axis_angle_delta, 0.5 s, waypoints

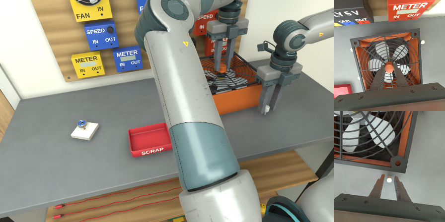R 491 -106 33, 0 0 -100, 5 -100 0, 35. L 656 -1 130, 0 0 -100, 5 -100 0, 31. Base. Camera 3 355 546, 74 -15 -66, -24 -97 -5

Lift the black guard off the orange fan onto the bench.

right position: 0.6 0.4 5.8; rotation: 0.20 -0.98 0.02 0.1
left position: 1.0 11.4 2.6; rotation: 0.02 -0.21 -0.98 1.5; gripper: 2.1
base: 0.0 0.0 0.0
